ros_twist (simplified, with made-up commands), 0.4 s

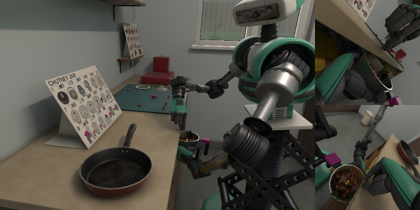R 377 -2 814, 0 0 -100, -18 98 0, 0, tips 15 38 124, 16 56 126, 7 43 74, -10 40 66, -22 39 60. L 342 -11 721, -21 -98 -6, -98 21 0, 96, tips 11 8 124, 21 -112 120, 3 -107 125, -13 -103 122, -28 -102 104. Base. Camera 342 967 1244, 15 -94 -32, -99 -17 3

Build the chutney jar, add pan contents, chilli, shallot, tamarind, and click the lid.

right_twist: {linear: {x: 0.000, y: 0.000, z: 0.000}, angular: {x: 0.00, y: 0.00, z: 0.00}}
right_gripper: {position: 0.000}
right_thumb: {thumb_x: 0.000, thumb_y: 0.000, thumb_z: 0.000}
right_index: {index_x: 0.000, index_y: 0.000, index_z: 0.000}
right_middle: {middle_x: 0.000, middle_y: 0.000, middle_z: 0.000}
right_ring: {ring_x: 0.000, ring_y: 0.000, ring_z: 0.000}
right_little: {little_x: 0.000, little_y: 0.000, little_z: 0.000}
left_twist: {linear: {x: 0.000, y: 0.000, z: 0.000}, angular: {x: 0.00, y: 0.00, z: 0.00}}
left_gripper: {position: 0.087}
left_thumb: {thumb_x: 0.000, thumb_y: 0.000, thumb_z: 0.000}
left_index: {index_x: 0.000, index_y: 0.000, index_z: 0.000}
left_middle: {middle_x: 0.000, middle_y: 0.000, middle_z: 0.000}
left_ring: {ring_x: 0.000, ring_y: 0.000, ring_z: 0.000}
left_little: {little_x: 0.000, little_y: 0.000, little_z: 0.000}
cmd_vel: {linear: {x: 0.000, y: 0.000}, angular: {z: 0.000}}
